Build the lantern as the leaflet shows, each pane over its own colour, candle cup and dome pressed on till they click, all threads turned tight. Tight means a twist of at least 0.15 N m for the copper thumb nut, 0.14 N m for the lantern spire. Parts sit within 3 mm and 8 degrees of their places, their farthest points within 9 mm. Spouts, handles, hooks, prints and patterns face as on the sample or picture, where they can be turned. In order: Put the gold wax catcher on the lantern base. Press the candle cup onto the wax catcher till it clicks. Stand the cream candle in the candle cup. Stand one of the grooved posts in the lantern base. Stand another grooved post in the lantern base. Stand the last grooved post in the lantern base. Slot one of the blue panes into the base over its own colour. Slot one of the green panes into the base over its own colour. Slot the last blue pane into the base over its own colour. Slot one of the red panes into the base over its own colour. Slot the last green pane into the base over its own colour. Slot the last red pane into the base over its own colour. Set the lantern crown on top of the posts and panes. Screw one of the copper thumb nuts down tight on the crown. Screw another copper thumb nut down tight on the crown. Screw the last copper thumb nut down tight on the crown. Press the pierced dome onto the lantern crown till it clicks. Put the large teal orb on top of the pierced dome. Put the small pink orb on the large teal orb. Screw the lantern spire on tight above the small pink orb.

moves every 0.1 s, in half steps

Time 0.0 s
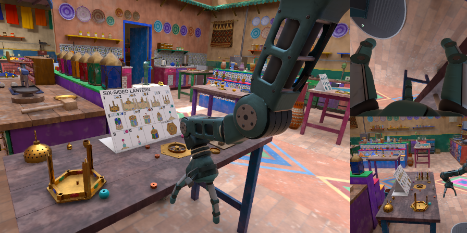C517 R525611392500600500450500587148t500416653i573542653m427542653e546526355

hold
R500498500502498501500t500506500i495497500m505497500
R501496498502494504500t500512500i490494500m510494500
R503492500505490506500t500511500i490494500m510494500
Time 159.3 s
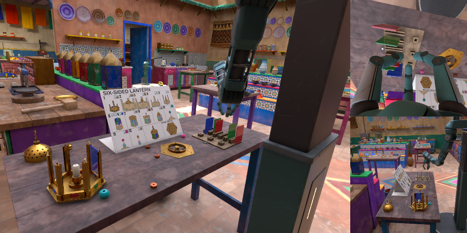C517 R575570520498600499406498466027t500479652i519511653m481511653e555530450

R580504555503526497500
R564516547501524499500
R541526530500518497500
R518528514501510499500
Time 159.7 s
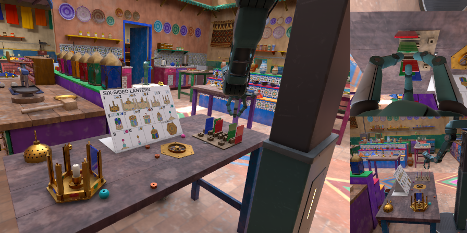C517 R586574529499600499402499480027t500479652i519511653m481511653e560524461

R504522502
R499510499501500499500
hold
hold
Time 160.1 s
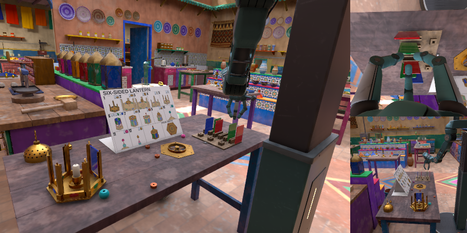C517 R587576529500600500402500481027t500479652i519511653m481511653e560524461

hold
R500512500
R500524500
R500530500
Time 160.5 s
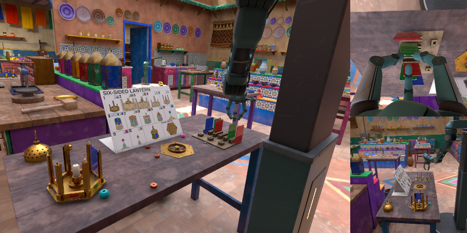C517 R587580529500600500402500481027t500479652i519511653m481511653e560525460

R499530501
R500532500
R500530500
R500526500
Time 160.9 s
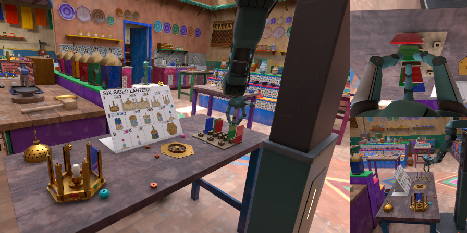C517 R587586529500600500402500481027t500479652i519511653m481511653e560524461

R500522500
hold
R500504500
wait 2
Rt500503500i497498500m503498500
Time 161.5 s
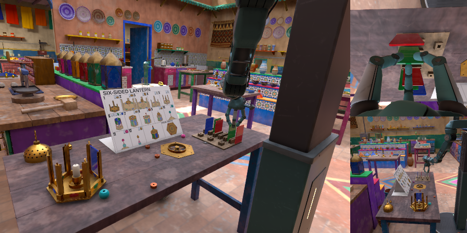C517 R587589529500600500402500481027t500479652i519511653m481511653e560524461

Rt500505500i495497500m505497500
Rt500505500m505497500
Rt500505500i495497500m505497500
Rt500505500i495497500m505497500
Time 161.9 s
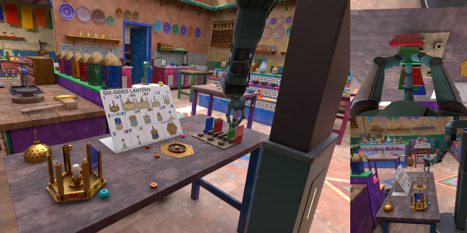C517 R587589529500600500402500481014t500485653i513508653m487508653e560524461

Rt500505500i495497500m505497500
Rt500505500i495497499m506497499
Rt500505500i495497499m504498499
Rt500501499i497499498m503498498
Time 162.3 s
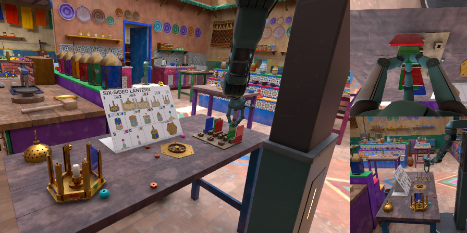C517 R587589529500600500402500481006t500489653i510506653m490506654e560524461

Rt500505496i492495495m509495494
Rt500510494i487492491m516491490
Rt500513493i484490489m518489488
hold
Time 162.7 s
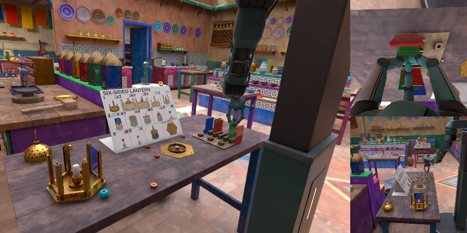C517 R587589529500600500402500481002t500491651i507504651m490506652e560524461

hold
R500488500
R500476500
R500466500
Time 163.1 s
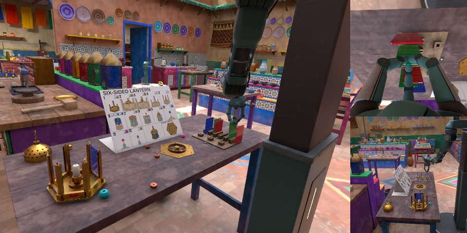C517 R587585529500600500402500481002t500492651i507504651m490506652e560525461

R499460499
R500446500
R500432500
R500416500
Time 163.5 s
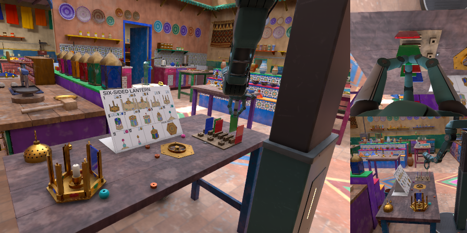C517 R587573529500600500402500481002t500492651i507504651m490506652e560524461

R500406500
R500408500
R500420500
R500442500
